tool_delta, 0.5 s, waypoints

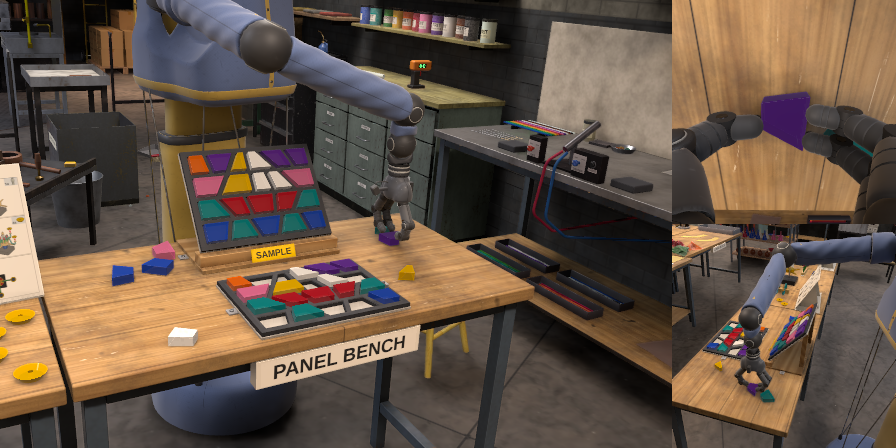R 196 670 1800, -1 100 1, -46 -2 89, 39, tips 0 -32 159, 15 30 160, -15 30 160. Base. Camera 693, 2 34 94, 100 -6 0

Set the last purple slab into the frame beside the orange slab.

R528483459500500500485t500510496i500492497m500493497 B500500500
